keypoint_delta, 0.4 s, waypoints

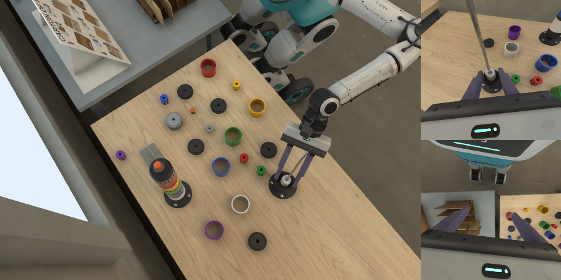R -18 835 839, 0 100 0, 41 0 -91, 128. L 184 1053 237, -31 70 -64, -90 0 44, 46. Base. Camera 1132, -4 94 33, 100 4 0

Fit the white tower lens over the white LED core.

R500500500 L510476556470501516526501485 B500500500
